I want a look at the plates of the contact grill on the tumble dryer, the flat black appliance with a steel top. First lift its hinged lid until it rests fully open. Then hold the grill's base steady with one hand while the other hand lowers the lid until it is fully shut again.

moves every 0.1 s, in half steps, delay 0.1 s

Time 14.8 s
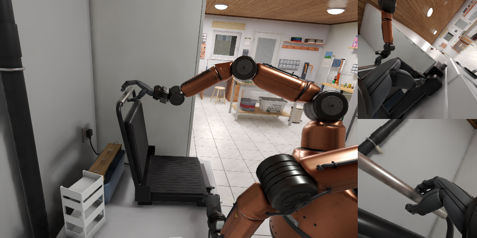C519 R453552470416550478446417514033t513516604i517562605m503562605r489563602e572516469 L546642421489560579509580440000t512467605i517460605m504459605r490458602e568565350

Rt500504500i501495500m500495500r500495500 L500514514
Rt500504500i501495500m500495500r500495500 L501510512t500496498
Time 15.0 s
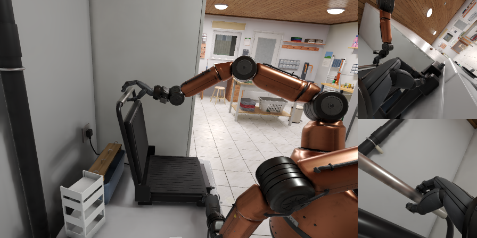C519 R453552470416550478446417514029t513518604i517559605m503560605r489560602e572516469 L547644422490560579508580440000t512467604i518460605m504459605r490458602e568566351

Rt500504500i500495500m500495500r500495500 L500508507
Rt500504500i500495500m500495500r500495500 L501504504
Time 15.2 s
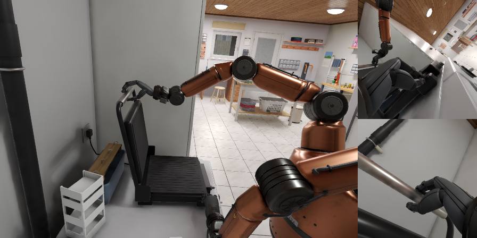C519 R453552470416550478446417514023t513520604i518556605m503556605r489557602e572516469 L546645424490560579508580440000t512467604i518460605m504459605r490458602e569568352

Rt500504500i500495500m500495500r500497500
Rt500504500i500495500m500494500r500500499
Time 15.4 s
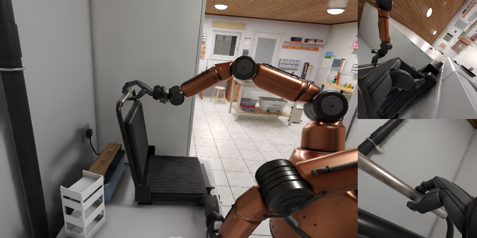C519 R453552470416550478446417514019t513522604i518553605m503554606r489555602e572516469 L546646424490560579508580440000t512467604i518460605m504459605r490458602e569568352

Rt500504500i500499500m500494500r500501500
Rt500501500i500498499m500499499r500499500 Li500501499m500502499r500503500
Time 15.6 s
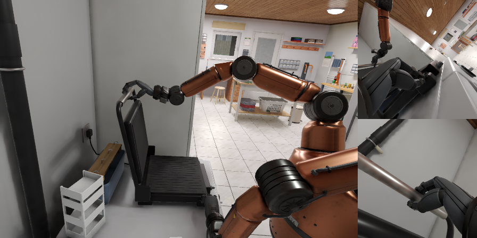C519 R453552470416550478446417514015t513524605i518552606m503551606r489555602e572516469 L546646424490560579508580440000t512467604i518460605m504459605r490458602e569568352

Rt500504499i500495499m500499499 L502504503r500504500
Rt500508498i499492498m500498498 L502506506
